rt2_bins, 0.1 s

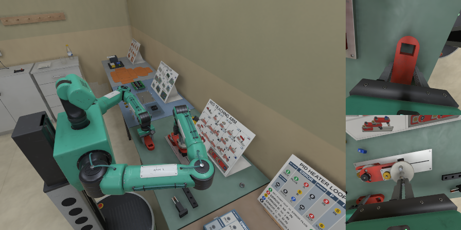R 538 -48 948, 0 0 -100, 0 -100 0, 9. L 383 179 816, 0 0 -100, -100 -3 0, 54. Base. Camera 183 -775 1713, 32 75 -58, 91 -42 -4

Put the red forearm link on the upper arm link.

0 128 128 127 128 128 128 255 128 128 128 128 128 128 152 128 128 128
